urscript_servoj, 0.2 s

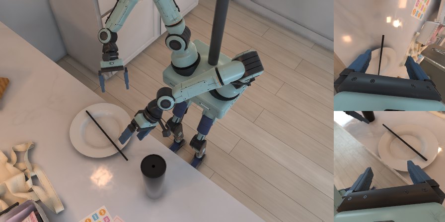R joints 65 -1 43 125 53 43 64, 368 -209 108, 50 58 -64, 76 -65 0, 94. L joints -6 23 20 102 123 -28 135, 509 23 133, 60 -24 -76, 75 -14 64, 94. Torso joints 331. Camera 860 454 1186, -43 -33 -84, -63 77 2
servoj([1.1377, -0.0257, 0.7478, 2.1865, 0.9212, 0.7448, 1.1105]) # right
rq_move(0) # right
servoj([-0.1076, 0.3933, 0.3524, 1.7828, 2.1538, -0.4824, 2.3617]) # left
rq_move(0) # left
set_torso([0.331])

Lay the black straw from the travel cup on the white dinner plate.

halt
